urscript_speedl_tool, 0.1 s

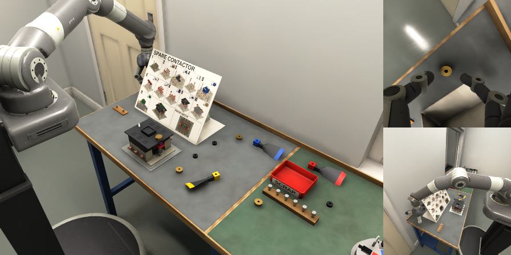R -226 778 1424, 0 100 0, 100 0 4, 50, tips 0 -38 176, 30 124 157, 0 36 178, -30 125 157. Base. Camera 831, -1 60 80, 100 1 0

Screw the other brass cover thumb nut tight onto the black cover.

speedl(in_tool([0.005, -0.009, 0.064, 0.00, 0.00, 0.00]), a=5)
rq_move(179)
set_thumb([0.000, 0.045, 0.001])
set_index([0.000, 0.000, 0.000])
set_middle([0.000, -0.041, 0.001])
set_ring([0.000, 0.000, 0.000])
set_base([0.000, 0.000, 0.00])
